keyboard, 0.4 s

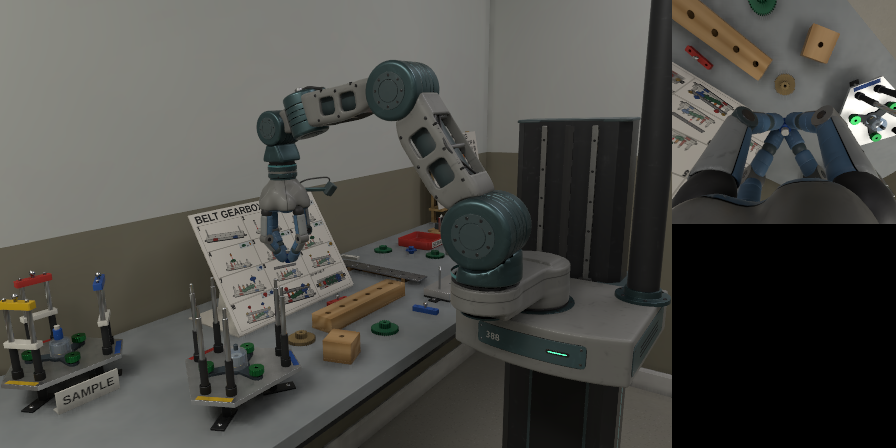R -114 293 1065, 0 100 0, -75 0 -66, 9, tips 0 -14 156, 16 0 157, 0 14 157, -12 0 156. Base. Camera 492, -1 22 98, 100 4 0

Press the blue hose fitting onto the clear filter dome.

> a36 r14 s88 x9
